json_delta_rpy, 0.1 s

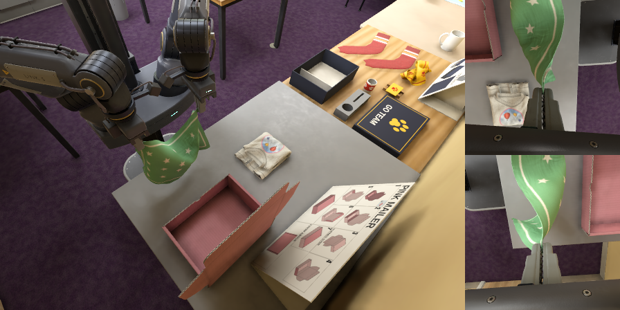R 426 -179 302, 0 0 -100, 100 0 0, 2. L 429 31 298, -1 0 -100, -99 16 1, 1. Base. Camera 867 -265 832, -39 39 -83, 68 73 2

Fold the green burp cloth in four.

{"right": {"position": {"x": -0.4, "y": -0.4, "z": 2.0}, "grip": 0.00}, "left": {"position": {"x": -0.2, "y": 0.4, "z": 2.7}, "rotation": {"roll": -0.1, "pitch": -0.1, "yaw": 2.5}, "grip": 0.00}}
